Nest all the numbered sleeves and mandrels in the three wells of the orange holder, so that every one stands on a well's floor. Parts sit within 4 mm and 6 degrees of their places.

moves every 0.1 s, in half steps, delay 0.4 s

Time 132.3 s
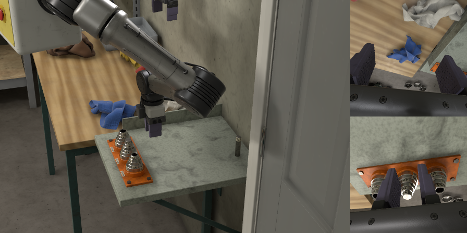C530 R488737639502600501534500406029e517664568 L491684755500600500553500415094e410645768

R607494511501500494500e518470508
R607494511
R607496511502500497500
R607500511502500497500
R604506512500500496500
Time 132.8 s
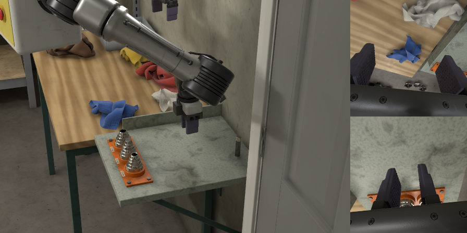C530 R519736642506600502534500406029e523654568 L490684755500600500553500415094e410645768

R587512509
R559518506501500498500e503502527
R531518502501500498500e500502516
R512510500e499502509
hold
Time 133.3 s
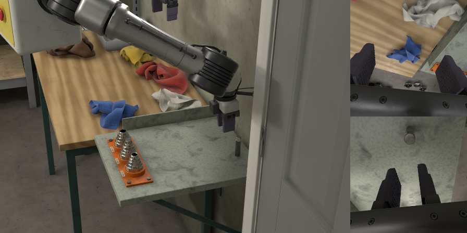C530 R545736645508600503534500406029e525652572 L491684755500600500553500415094e410645768

R500500500
hold
R499508502
R500522500
R500534500
R498538499
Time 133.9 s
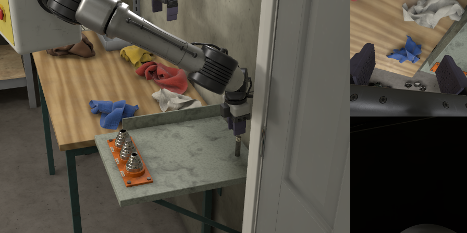C530 R551739646509600503535500406029e525653576 L490684755500600500553500415094e410645768

R499530502
R500514500
hold
hold
R500500500500500500478
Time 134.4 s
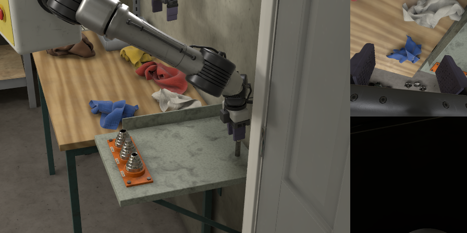C530 R551745646509600503535500406029e524656578 L490684755500600500553500415094e410645768

hold
hold
hold
hold
hold
hold
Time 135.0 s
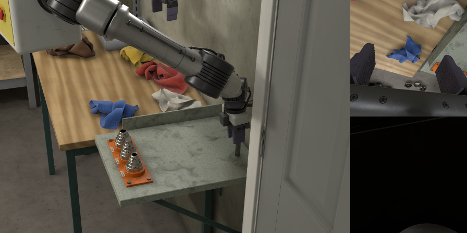C530 R551747646509600503535500406029e523657579 L490684755500600500553500415094e410645768

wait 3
R500488500
R500476500
R501466498
R501466498
R502476501
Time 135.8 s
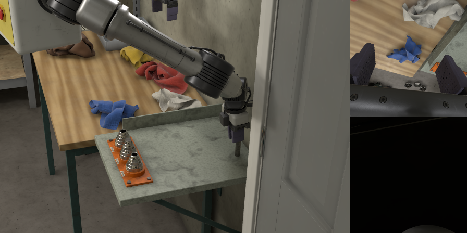C530 R551746646509600503535500406016e524657579 L490684755500600500553500415094e410645768

hold
hold
hold
R482490494
R463478488e504484472
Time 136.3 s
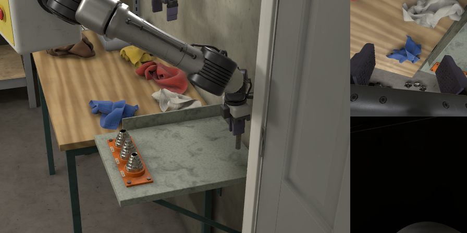C530 R551740646509600503535500406016e525654576 L490684755500600500553500415094e410645768

R437474477e502482457
R415474471e497488450
R403478469e492494449
R401480468e489498455
R401482468e488500461
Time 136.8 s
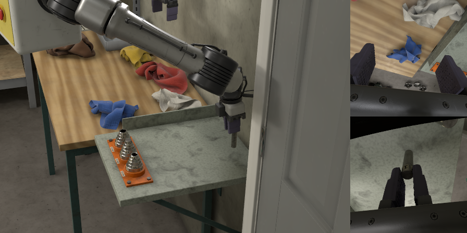C530 R546737644509599503535500406016e525652574 L490684755500600500553500415094e410645768

R401482468e486504464
R399484467e486506469
R399484467
R401482468
R401482468
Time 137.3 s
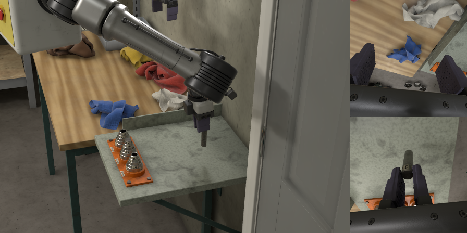C530 R520731636510599504535500406016e523651561 L491684755500600500553500415094e410645768

R401486468e484520488
R401488468e483524493
R403490469e481530496
R407496469
R430508478
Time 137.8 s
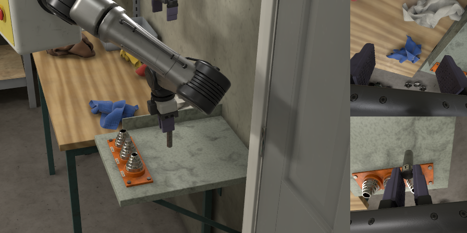C530 R493726626510599504534500406016e519654554 L490684755500600500553500415094e410645768

R457516487
R482512494
R495504497
R500500500
hold
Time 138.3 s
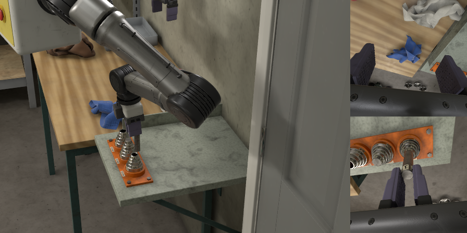C530 R470727619509599504534500406016e513663552 L490684755500600500553500415094e410645768

R500500500
R500506500
R500514500
R500524500
R500534500
R498550499e493514508
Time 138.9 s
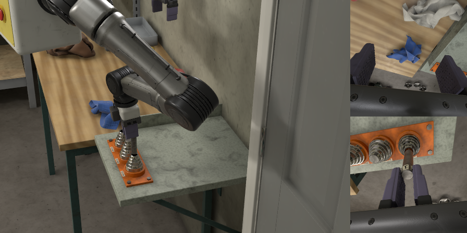C530 R469728619509600504534500406016e512664552 L490684755500600500553500415094e410645768

R500560500e491516511
R500556500
R500542500
R500522500
R500506500
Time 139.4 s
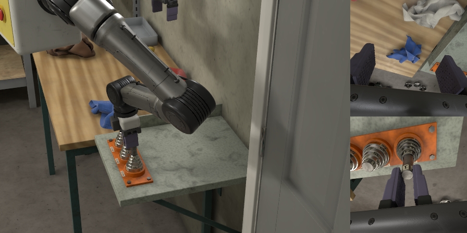C530 R469737618509600504535500406016e511666553 L490684755500600500553500415094e410645768

hold
hold
R500500500500500500510
R500500500500500500509
hold
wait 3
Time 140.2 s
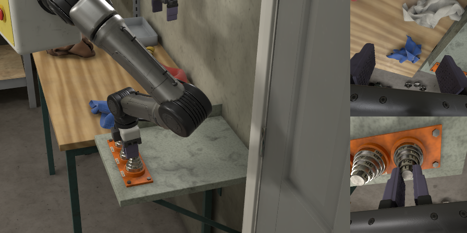C530 R469745618509600504535500406016e509669554 L490684755500600500553500415094e410645768

R504490500
R511468502
R538458506502500497506
R576462512501500494500e529456489
R607474516503500490500e533448491
